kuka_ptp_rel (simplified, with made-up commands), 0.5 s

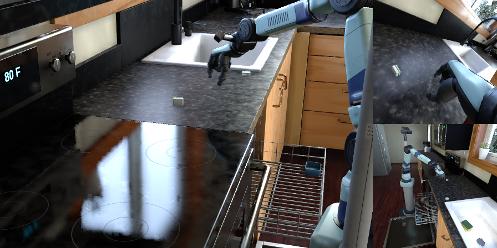R joints -43 26 19 87 -4 22 7, 340 576 999, -5 21 -98, 55 82 15, 29, tips 15 16 124, 15 77 125, 6 44 74, -10 41 66, -22 39 60. Camera -1157 -119 1469, 82 44 -36, 47 -88 1

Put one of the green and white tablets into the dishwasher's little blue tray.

PTP_REL {A1 5.16, A2 9.63, A3 12.64, A4 -12.39, A5 2.15, A6 14.48, A7 -20.00}
GRIP(29.1)
